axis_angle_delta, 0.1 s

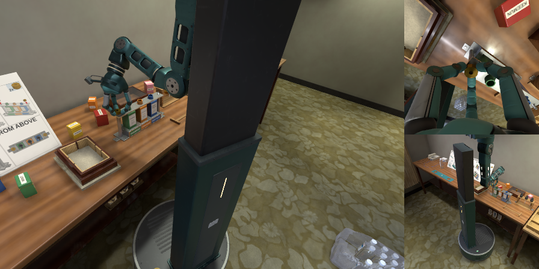R 317 172 139, 0 1 -100, 46 -89 -1, 23, tips 0 -21 152, 16 9 152, -16 9 152. Base. Camera -463 367 634, 61 -51 -61, -57 -82 12

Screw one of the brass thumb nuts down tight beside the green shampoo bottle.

position: 0.0 -0.1 0.0; rotation: 0.00 0.00 -1.00 14.5; gripper: 0.8; thumb: 0.0 0.9 -0.3; index: -0.9 -0.5 -0.4; middle: 0.9 -0.5 -0.4
base: 0.0 0.0 0.0
